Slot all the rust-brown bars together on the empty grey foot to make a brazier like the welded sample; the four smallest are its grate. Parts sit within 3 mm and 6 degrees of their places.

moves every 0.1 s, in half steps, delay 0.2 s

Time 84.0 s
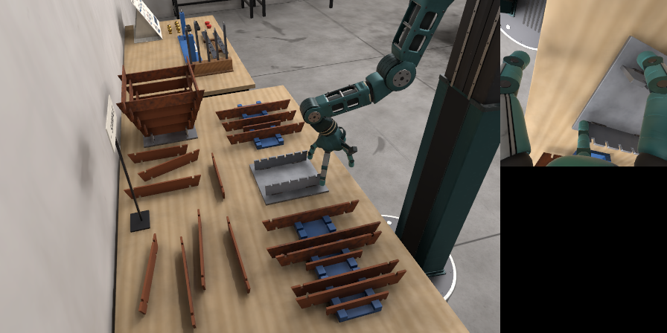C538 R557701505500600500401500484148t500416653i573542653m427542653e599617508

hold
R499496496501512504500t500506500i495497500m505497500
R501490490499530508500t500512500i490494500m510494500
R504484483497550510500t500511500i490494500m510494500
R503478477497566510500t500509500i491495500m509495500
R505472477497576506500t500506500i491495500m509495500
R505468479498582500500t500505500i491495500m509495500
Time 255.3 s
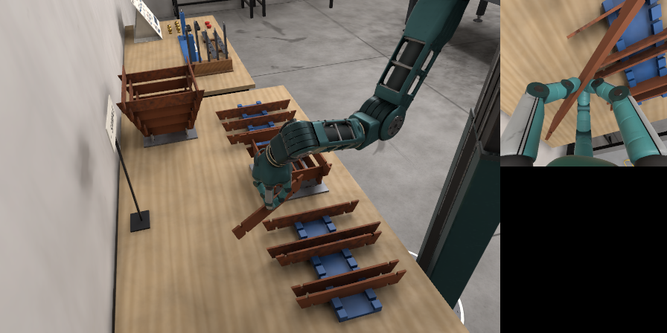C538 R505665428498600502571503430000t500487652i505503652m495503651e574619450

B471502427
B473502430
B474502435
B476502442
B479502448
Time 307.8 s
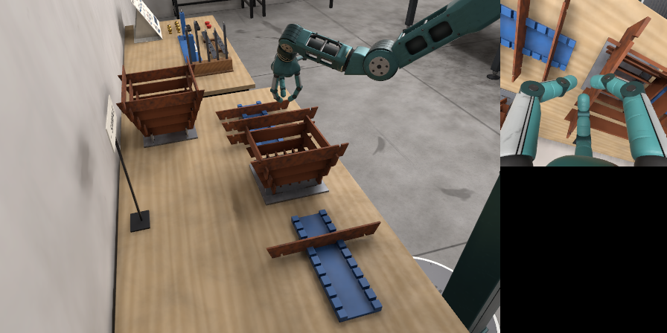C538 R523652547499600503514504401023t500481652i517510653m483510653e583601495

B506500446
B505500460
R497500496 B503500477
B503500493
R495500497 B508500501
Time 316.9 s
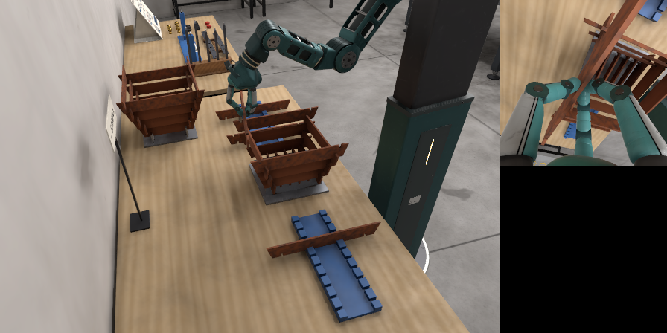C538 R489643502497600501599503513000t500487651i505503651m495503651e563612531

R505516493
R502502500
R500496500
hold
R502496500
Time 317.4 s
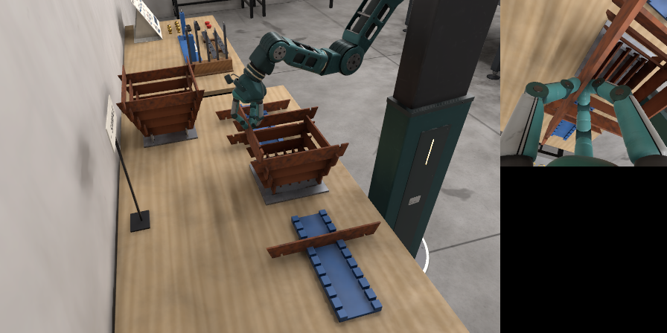C538 R492649495497600500597503526000t500487651i505503651m495503651e566613529

R502504502498500498500
R503512504499500496500
R501512504
R500508502
R498510502
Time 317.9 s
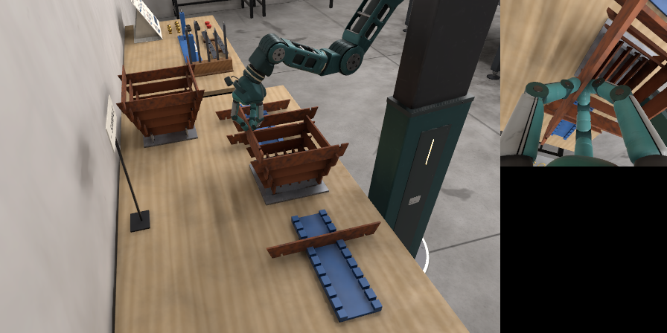C538 R492651495499600499597501526000t500487651i505503651m495503651e565613529

R498514502
R504508497
R509502495
R504498497
R498500498
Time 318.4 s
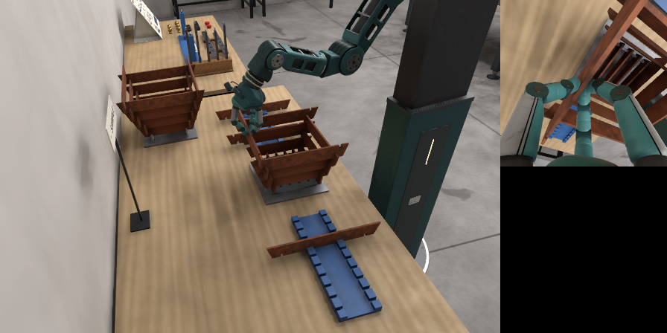C538 R492655495500600499597501525000t500487651i505503651m495503651e566613530

R500500500
R504500501
R504506499
R502508498
R500502498
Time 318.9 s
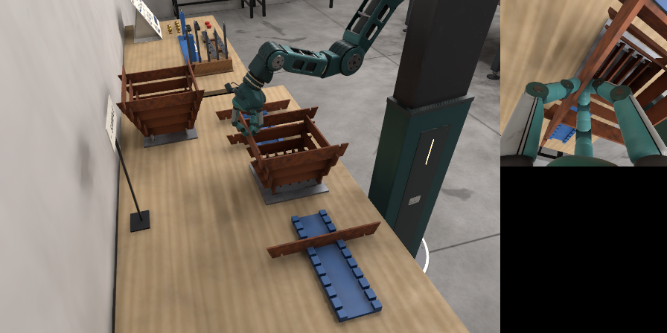C538 R492655495499600499597501525000t500487651i505503651m495503651e566613530

hold
hold
R500502498t500513494i484491489m516491489
Rt500499500i499500500m501500500
Ri501500500m499500500
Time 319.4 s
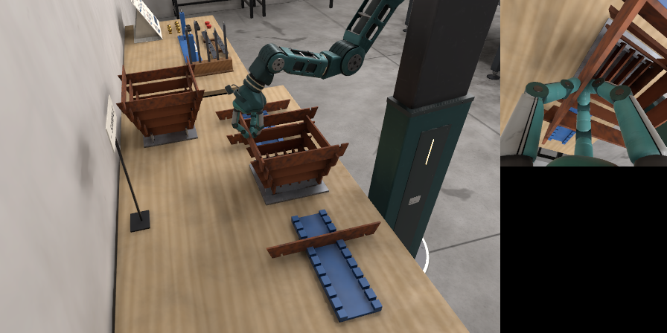C538 R492657495499600499597501526000t500487651i505503651m495503651e566614530

R502502500t500499500i501501500m499501500
Rt500499499i501501499m499501499
Rt500498499i502501499m498501499
Rt500493500i508505500m491505500
Ri509505501m489506501
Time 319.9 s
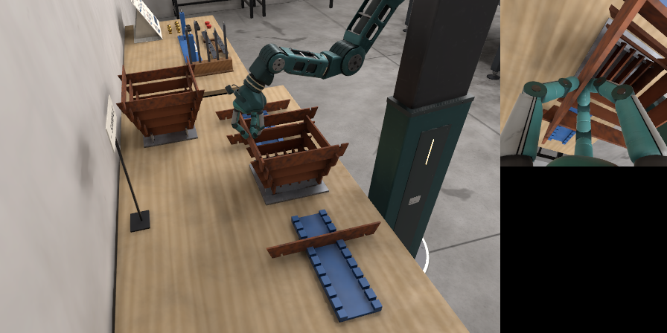C538 R492657495499600499597501525006t500484652i508505652m492504652e567614530

Rt500496501
Rt500501501m496502501
Rt500503500
Rt500503500
hold
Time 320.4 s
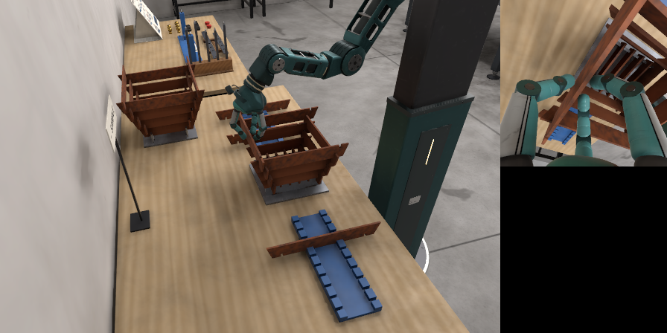C538 R492657495499600499597501525025t500477652i517510652m482510653e567614530

hold
hold
hold
R500502500
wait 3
R500470502500502500500
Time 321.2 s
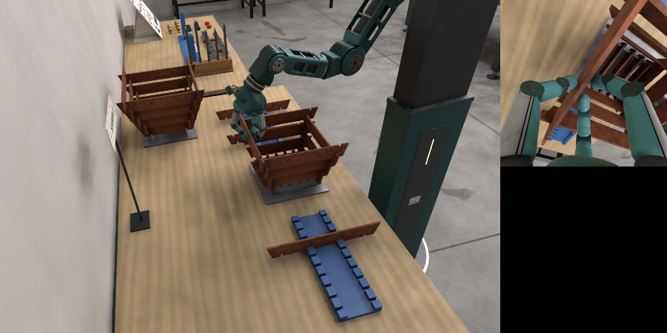C538 R492658495499600499597501525023t500480652i517510652m482510653e567614530

R499444510500506500500
R500444544500528500500
R503460580500550500500
R506476602500562498500
R507492610500568498500
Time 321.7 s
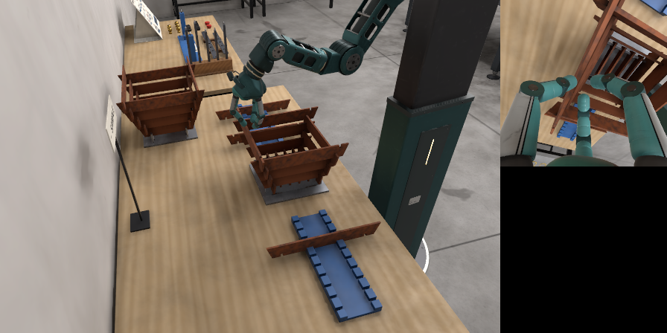C538 R492648501499600499599501511023t500480652i517510652m482510653e566613530

R513512609502570498500
R517528607502568498500
R520546602502566500500
R522560598502564500500
R523574590502560500500
